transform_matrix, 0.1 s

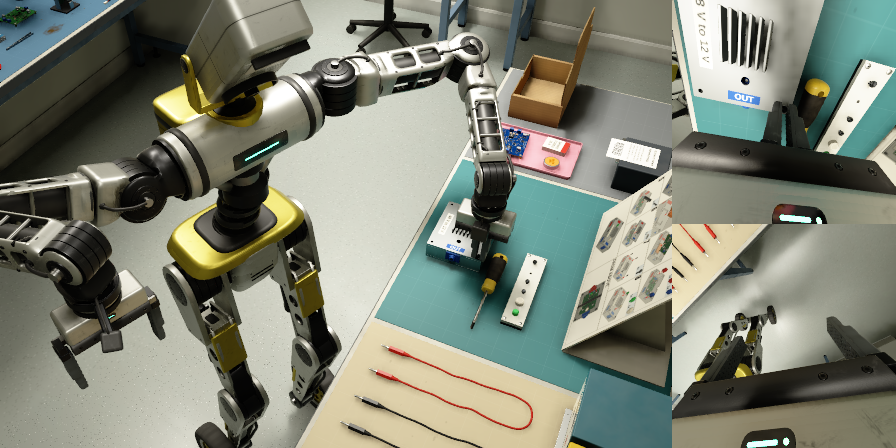R 310 -394 1199, 0 0 -100, 0 -100 0, 110. L 363 351 906, 0 0 -100, 92 40 0, 7. Base. Camera 936 -515 2005, -54 45 -71, 65 76 -2
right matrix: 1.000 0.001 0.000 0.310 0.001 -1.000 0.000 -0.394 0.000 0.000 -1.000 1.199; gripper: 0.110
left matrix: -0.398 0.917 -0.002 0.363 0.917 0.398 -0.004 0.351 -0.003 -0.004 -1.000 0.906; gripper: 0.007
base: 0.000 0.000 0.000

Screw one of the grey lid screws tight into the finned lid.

left matrix: 0.109 0.994 -0.004 0.363 0.994 -0.109 -0.003 0.352 -0.003 -0.004 -1.000 0.906; gripper: 0.000
